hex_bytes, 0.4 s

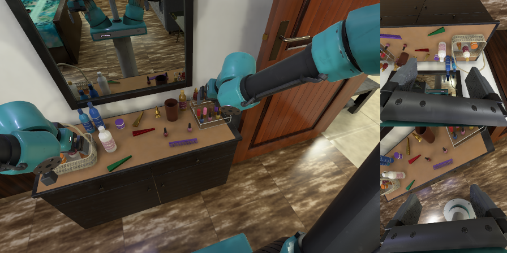R 83 441 527, -21 87 45, 98 21 7, 94. L -366 472 342, -9 93 36, -99 -5 -11, 94. Camera 868, 0 74 68, 100 0 0

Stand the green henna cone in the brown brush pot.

8008008008008008000007EA7F785980383D692131
